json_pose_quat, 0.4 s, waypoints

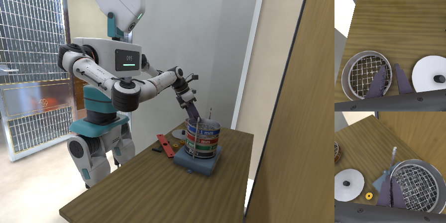R 513 76 943, 46 31 -83, 56 -83 0, 4. L 436 367 821, 50 3 -87, 6 -100 0, 26. Base. Camera 657 -741 1224, -34 89 -30, 92 38 7
{"right": {"position": [0.513, 0.076, 0.943], "rotation": [0.086, -0.915, -0.279, -0.278], "gripper": 0.004}, "left": {"position": [0.436, 0.367, 0.821], "rotation": [0.010, -0.966, -0.030, -0.257], "gripper": 0.026}, "base": [0.000, 0.000, 0.000]}

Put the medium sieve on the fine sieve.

{"right": {"position": [0.513, 0.076, 0.932], "rotation": [0.084, -0.915, -0.279, -0.279], "gripper": 0.000}, "left": {"position": [0.435, 0.368, 0.792]}}
